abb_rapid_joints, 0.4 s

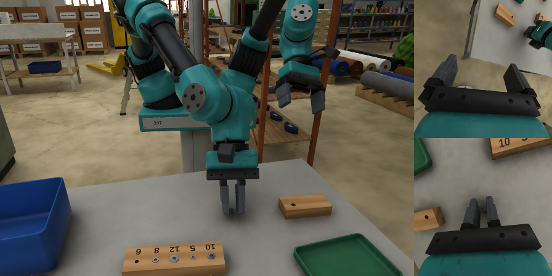R joints -17 63 65 129 -35 51, 793 52 24, 53 -1 -85, -2 -100 0, 16. L joints -2 18 123 67 -14 121, 547 257 136, 69 -5 -73, 22 -94 27, 94. Camera 1216 -15 369, -90 4 -43, 5 100 -1
T_ROB_R: MoveAbsJ [-17.3,63.4,65.0,128.9,-34.8,51.0], vmax, fine, tool0;
T_ROB_R: g_MoveTo 15.9;
T_ROB_L: MoveAbsJ [-1.9,18.3,123.2,67.1,-13.9,121.0], vmax, fine, tool0;
T_ROB_L: g_MoveTo 94.0;

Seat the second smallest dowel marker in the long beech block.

T_ROB_R: g_MoveTo 0.0;
